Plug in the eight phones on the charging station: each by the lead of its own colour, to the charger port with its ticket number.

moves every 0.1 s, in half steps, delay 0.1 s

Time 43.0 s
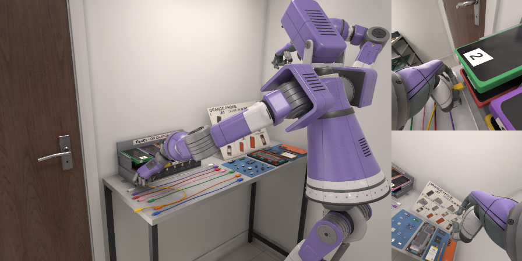C516 R607527619500600500437500577012t517528606i517566608m506543574r490540566e693492578 L444644533481594527579499561003t516466606i520440608m507455563r490457556e505575470

L502500501500510500500t505482490i502517489
L503502497500510500500
L504502495500508500500
L505500498t502486493i503513492
L506498502t501491496i502509495m500499499r500499499
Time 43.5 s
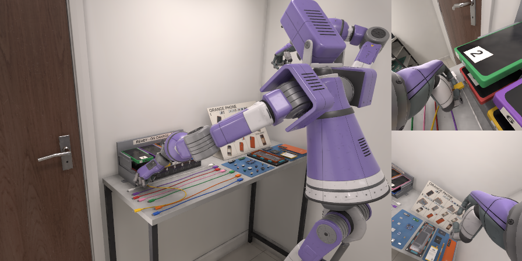C516 R607527620500600500437500577012t517528606i517566608m506543574r490540566e693492578 L445644532482594529583499555003t518465606i518440608m507455563r490457556e504574467

L504500508t500492497i501508496
L499500508500496500500t501492496
L495500507500494500500
L495498507500492500500
L495498509500492500500t502491496i502509495m500501501r500501501
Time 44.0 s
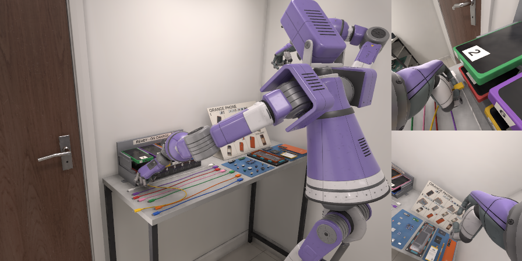C516 R607527619500600500437500577012t517528606i517566608m506543574r490540566e693492578 L445644534481594528581499559004t517466606i518440608m507454562r490456555e505575470

L495498509500494500500t502489495i502511494
L495500507500496500500t503487494i503512493
Lt503485493i503514492
Lt504484491i503516490
Lt504482490i501518488
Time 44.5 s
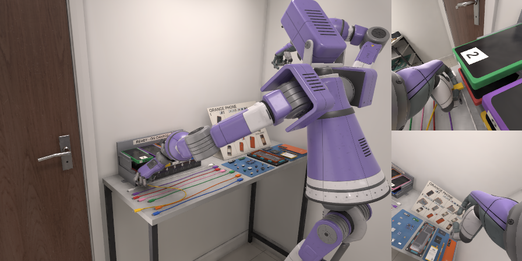C516 R607527619500600500437500577012t517528606i517566608m506543574r490540566e693492578 L445644534480594527579499562003t516465606i521440608m507455563r490457556e505576472

hold
Li503517489
Lt505481489i503519488
Lt505480488i504519487
L497500508
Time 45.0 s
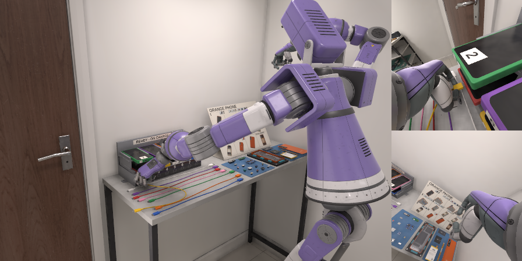C516 R607527619500600500437500577012t517528606i517566608m506543574r490540566e693492578 L445644534480594527579499561003t516466606i518440608m507455563r490457556e505576472

L495498509500498500500
L494498511
L492498512503498499500
L491498514503496499500
L488498515500496500500
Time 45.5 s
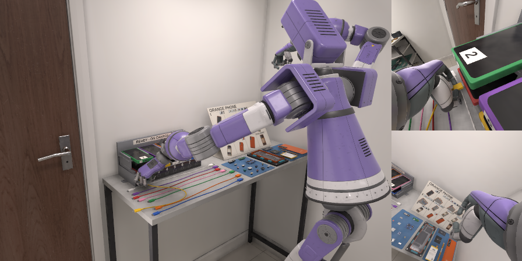C516 R607527619500600500437500577012t517528606i517566608m506543574r490540566e693492578 L445644534480594527578498563003t515465606i518440608m507455563r490457556e505576473

L490498516500498500500
hold
L494496513502500501500
hold
hold
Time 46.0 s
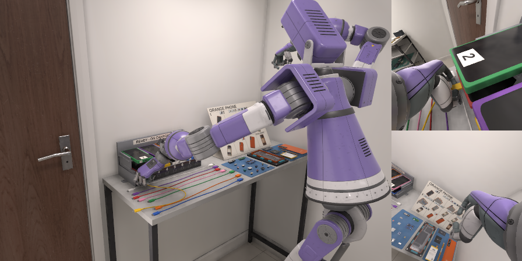C516 R607527619500600500437500577012t517528606i517566608m506543574r490540566e693492578 L444644535480594526576499565002t515465605i518440607m507455563r490457556e505577475

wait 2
Lt505485492i503515492
L496496511t502495498i501506498
L497496508t500501500i500500501e496492501
L501498504502502501500t500501500i500499500
L506502500t501502500i500499499
L510502491t501502501i500499499
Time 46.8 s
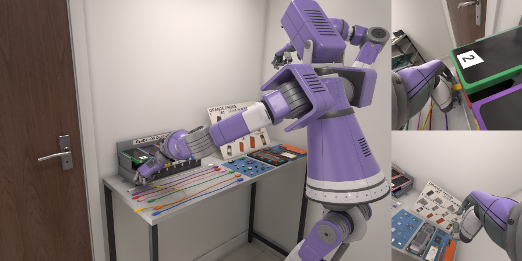C516 R607527620500600500437500577012t517528606i517566608m506543574r490540566e693492578 L444644535479594527576498564004t514466606i518438608m507455563r490457556e505576474

L515504482503500499500t500502500
L517504476
L510502484500500500500t500501499m500500502r500501502
Lt502501500i500499500m500501506r500501505
Lm500502507r500501505
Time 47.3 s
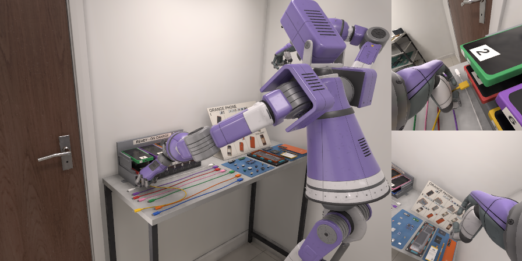C516 R607527619500600500437500577012t517528606i517566608m506543574r490540566e693492578 L447645531479594528577498564007t515469605i518437607m507456565r490458558e505575469

Lt502501501m500501507r500501506
Lt502498501i500502501m499500506r500502506
L499500502t501496501i500504501
Lt501495500i501505500
L499500504i500505500
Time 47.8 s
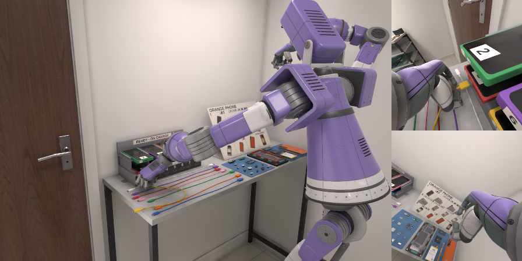C516 R607527619500600500437500577012t517528606i517566608m506543574r490540566e693492578 L447645531480594528576498564004t517467607i518439608m506457574r490460566e505575469

hold
L497498501t500499500i500502500
L497500501t500499500
L496500505500496500500t500502500i501502499
L495500507500492500500t500497497i501507496m500500499r500499498
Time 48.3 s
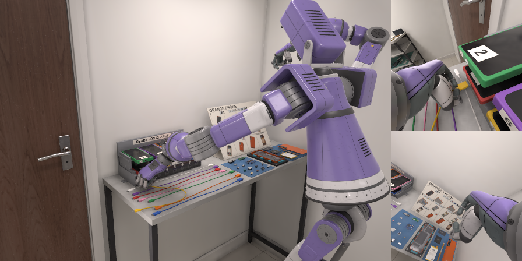C516 R607527619500600500437500577012t517528606i517566608m506543574r490540566e693492578 L447645532479594527576498565000t517464606i519443608m506457574r490460566e505576470

L493498508500490500500t502493495i502510494m500500497r500500497
L492498510500488500500t502491495i502511494r500500497
L491498514502488501500t503493497i502509496m500500497r500500497
L490498518502488501500t502495499i501507497m500500497r500500497
L490498524502490501500t503497500i501506498m500500497r500500497
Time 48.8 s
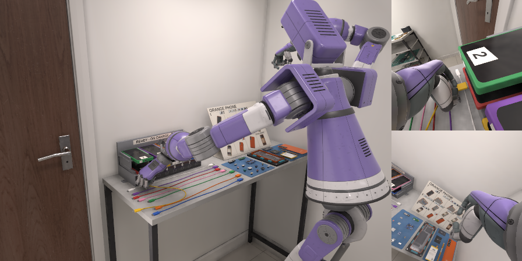C516 R607526619500600500437500577012t517528606i517566608m506543574r490540566e693492578 L445645532477594524568498573000t515461603i520446607m506457569r490460561e505577475

L489496526502492501500t503498500i500505498m500500497r500500497
L490496524500496500500t504500501i501504499m500500497r500499497
Lt503500501i500503499m500500497
Lt503501502m500499499r500498499
Li500503500m500499501r500499501
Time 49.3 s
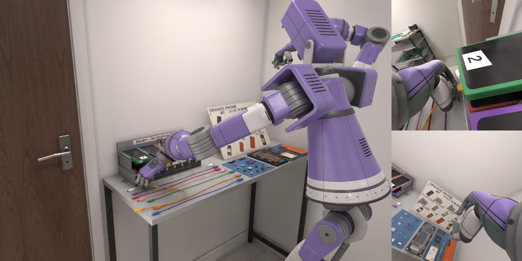C516 R607526619500600500437500577012t517528606i517566608m506543574r490540566e693492578 L445644533475594523564498576000t514461604i519445608m506456565r490458557e506577478

L494500517502502501500t504502502i500502500m500500502r500500502
L497500514502508501500t504504502i500499500m500500502r500501503
L499500508500516500500t504508503i499494500m500499504r500501505
L503502503500518500500t504510503i499490500m500500504r500501506
L506500502501514498500t504511504i499491500r500501505
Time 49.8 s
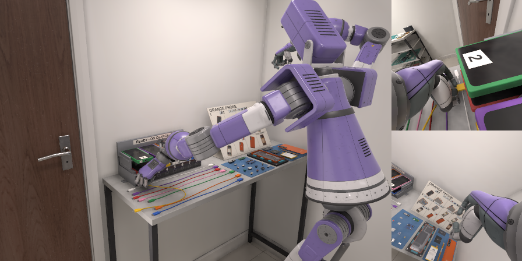C516 R607527619500600500437500577012t517528606i517566608m506543574r490540566e693492578 L445645533477594526571498571003t514465605i518439608m506456569r490459563e505577474

L504500501501508498500t504510503m500500502
Lt501504500m500500504
Lt500500499
hold
hold
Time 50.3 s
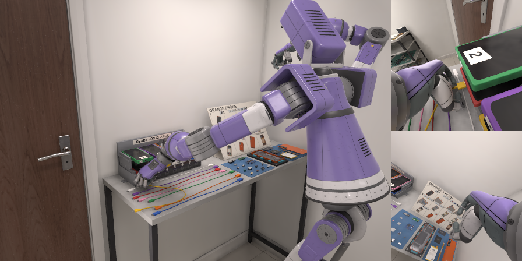C516 R607527619500600500437500577012t517528606i517566608m506543574r490540566e693492578 L446645533479594527573497568013t518473607i517434608m506456574r490460566e505577473

hold
L506478494499502502500
L516460491500506500500e490474467
L533460490500518500500
L549470494500530500500
L558480499500536500500
